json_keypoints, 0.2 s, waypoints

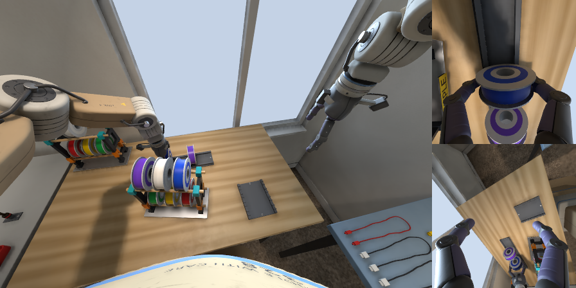R 422 -268 1106, 17 0 -98, -94 29 -17, 107, tips 0 -62 146, 0 62 147. L 499 247 842, 17 4 -99, 95 24 17, 82, tips 0 53 146, 0 -46 146. Base. Camera 100 2 1398, 67 2 -74, 3 -100 0
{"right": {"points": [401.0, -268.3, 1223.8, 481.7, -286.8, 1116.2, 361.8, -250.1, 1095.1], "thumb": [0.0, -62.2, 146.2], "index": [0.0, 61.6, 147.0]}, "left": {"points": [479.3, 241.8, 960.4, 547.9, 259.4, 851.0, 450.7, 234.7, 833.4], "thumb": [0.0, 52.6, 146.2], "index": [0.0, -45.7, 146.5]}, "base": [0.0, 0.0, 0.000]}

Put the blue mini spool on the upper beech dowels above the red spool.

{"right": {"points": [400.2, -267.9, 1224.0, 481.5, -286.9, 1116.7, 361.3, -249.4, 1095.1], "thumb": [0.0, -62.9, 145.7], "index": [0.0, 62.4, 146.8]}, "left": {"points": [473.6, 259.3, 1001.7, 535.3, 275.1, 891.0, 452.1, 253.9, 876.0], "thumb": [0.0, 32.5, 145.3], "index": [0.0, -16.7, 142.4]}, "base": [0.1, 0.1, 0.000]}
